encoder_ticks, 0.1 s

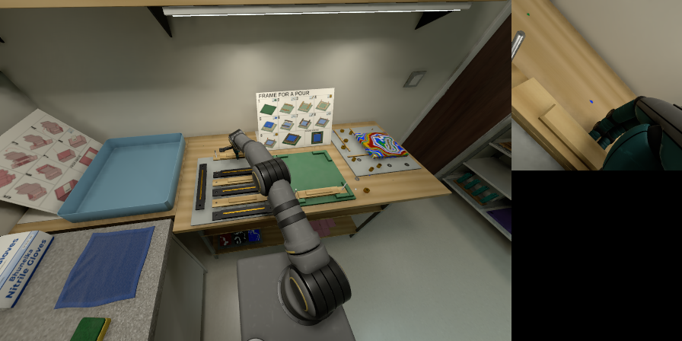R joints -15 61 -2 52 -16 32 28, 694 145 23, 0 0 -100, 100 -4 0, 33, tips 13 15 104, 18 60 105, 3 61 106. Torso joints 585. Base. Head -9 49. Camera 18 148 654, 65 -10 -75, -15 -99 0
1876,2747,2030,2636,1862,2413,2366,33,13,15,104,18,60,105,3,61,106,585,0,0,2048,1950,2602

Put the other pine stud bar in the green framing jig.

1876,2747,2030,2636,1862,2413,2366,16,15,40,98,18,47,102,3,54,103,585,0,0,2048,1951,2601
